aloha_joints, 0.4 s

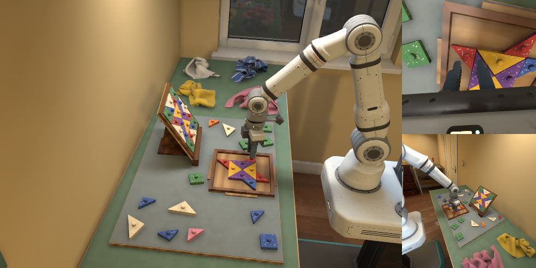R joints 1 13 125 0 42 -17, 462 -10 68, 0 0 -100, -27 96 0, 26. Torso joints 451. Base. Camera 522 1093 925, 10 -81 -58, -99 -13 2
[0.023, 0.229, 2.185, -0.006, 0.725, -0.292, 0.23, 0.451, 0.000, 0.000, 0.000]

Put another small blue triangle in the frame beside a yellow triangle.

[-0.135, 0.296, 2.021, -0.005, 0.825, -0.134, 0.23, 0.451, 0.000, 0.000, 0.000]
